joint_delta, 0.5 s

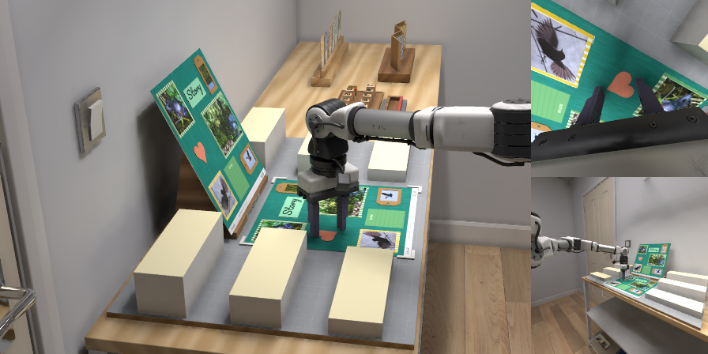R joints -39 96 100 82 82 81 18, 828 -10 31, 0 1 -100, 87 50 0, 50. Torso joints 614. Base. Camera 870 1349 746, 5 -91 -41, -100 -4 -3

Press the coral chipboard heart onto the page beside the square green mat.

R496495502504505492505500
